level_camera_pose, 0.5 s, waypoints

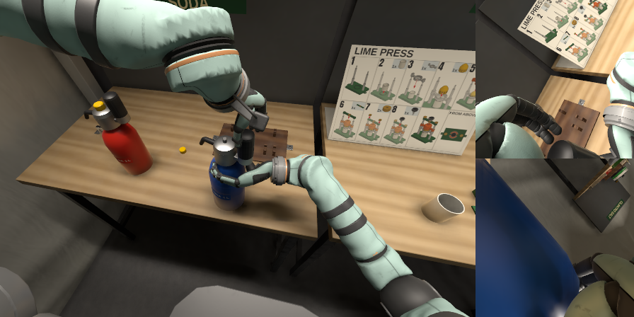R -44 385 297, -75 -1 66, -66 0 -75, 54, tips 10 4 104, 14 77 106, 2 65 106. L 12 275 277, -6 100 -4, -55 -6 -83, 46, tips 9 -9 104, 18 -68 105, 4 -68 105. Base. Head 12 43. Camera 558, -2 78 62, 100 3 0
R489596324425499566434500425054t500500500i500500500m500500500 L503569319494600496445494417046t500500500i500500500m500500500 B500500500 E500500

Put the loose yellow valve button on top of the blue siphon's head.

R489598324425500566434501425039t509528497i502479500m501495499 L503552320495600496445494416060t503506500i500493500m500492500 E499500
